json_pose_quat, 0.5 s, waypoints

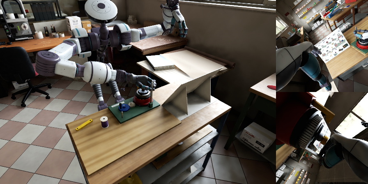R 748 81 185, 100 8 -3, -8 100 -1, 5, tips 21 44 153, 29 68 155, 6 69 155. L 476 483 424, 0 0 -100, -100 0 0, 119, tips 21 14 152, 30 -130 154, 6 -130 154. Base. Camera 1467 -424 746, -72 41 -56, 49 87 0
{"right": {"position": [0.748, 0.081, 0.185], "rotation": [0.697, -0.032, 0.716, 0.024], "gripper": 0.005, "thumb": [0.021, 0.044, 0.153], "index": [0.029, 0.068, 0.155], "middle": [0.006, 0.069, 0.155]}, "left": {"position": [0.476, 0.483, 0.424], "rotation": [0.000, 0.707, -0.707, 0.000], "gripper": 0.119, "thumb": [0.021, 0.014, 0.152], "index": [0.030, -0.130, 0.154], "middle": [0.006, -0.130, 0.154]}, "base": [0.000, 0.000, 0.000]}

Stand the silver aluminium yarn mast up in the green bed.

{"right": {"position": [0.749, 0.081, 0.185], "gripper": 0.008, "thumb": [0.020, 0.041, 0.152], "index": [0.029, 0.070, 0.155], "middle": [0.006, 0.070, 0.155]}, "left": {"position": [0.477, 0.483, 0.424]}}
